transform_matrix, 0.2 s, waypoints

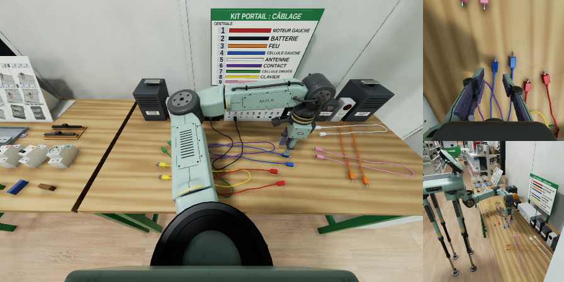R 578 -301 59, -2 -8 -100, -98 20 0, 38. Base. Head 0 50. Camera 233 0 510, 64 0 -77, 0 -100 0
matrix: -0.202 -0.979 -0.016 0.578 -0.976 0.203 -0.081 -0.301 0.083 -0.001 -0.997 0.059; gripper: 0.038
base: 0.000 0.000 0.000
head: 0.001 0.879

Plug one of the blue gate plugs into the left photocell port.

matrix: -0.245 -0.969 -0.019 0.576 -0.966 0.245 -0.081 -0.303 0.083 -0.001 -0.997 0.057
